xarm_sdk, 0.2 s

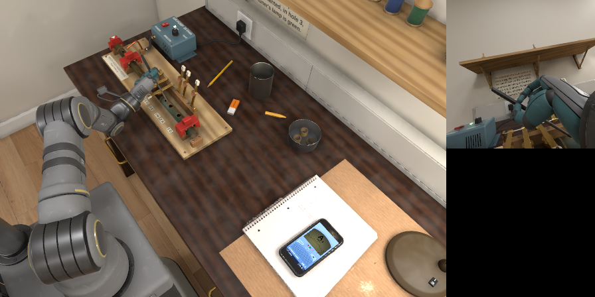R 461 482 115, 71 69 -18, 64 -51 57, 0, tips 15 29 91, 16 44 92, 6 37 53. Base. Camera 157 -303 884, 33 45 -83, 80 -60 0
arm.set_servo_cartesian([461.1, 482.4, 115.0, 107.4, -53.4, 120.1])
arm.set_gripper_position(0)
arm.move_thumb(15.0, 29.4, 91.3)
arm.move_index(16.1, 44.2, 91.9)
arm.move_middle(5.7, 37.4, 52.6)
base.move(0.0, 0.0, 0.0)

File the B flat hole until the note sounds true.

arm.set_servo_cartesian([461.3, 474.2, 107.4, 107.3, -53.5, 120.3])
arm.move_thumb(17.7, 44.5, 82.4)
arm.move_index(18.8, 30.1, 80.8)
arm.move_middle(5.6, 37.5, 52.5)
